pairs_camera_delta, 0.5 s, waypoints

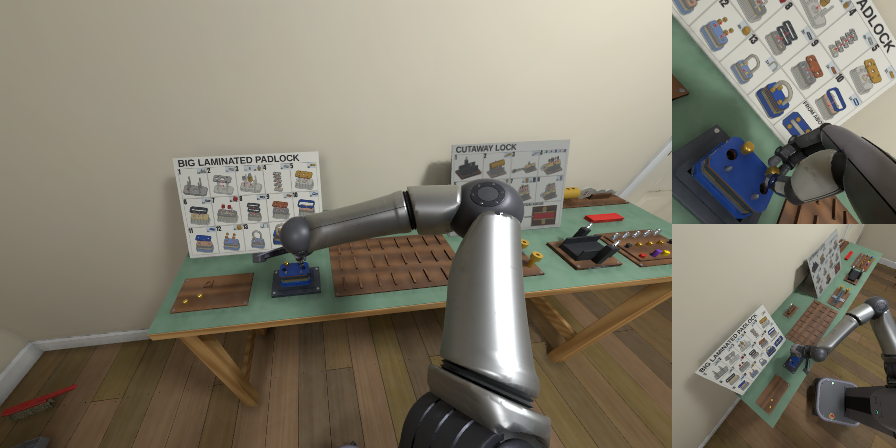R -92 95 606, -1 77 64, -11 -64 76, 5, tips 12 30 104, 20 48 105, 5 47 105, -9 36 47. Base. Head -32 40. Camera 542, 0 -77 -64

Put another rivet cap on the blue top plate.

position x=+0 y=+3 z=+3 rotation rx=+0.0 ry=-0.3 rz=-0.2 grip=-5 thumb thumb_x=+0 thumb_y=+8 thumb_z=-3 index index_x=-2 index_y=-4 index_z=-2 middle middle_x=+0 middle_y=-4 middle_z=-2 ring ring_x=+0 ring_y=+0 ring_z=+0 | base forward=+0 left=+0 turn_left=+0.0 | head pan=+0.2 tilt=+0.0
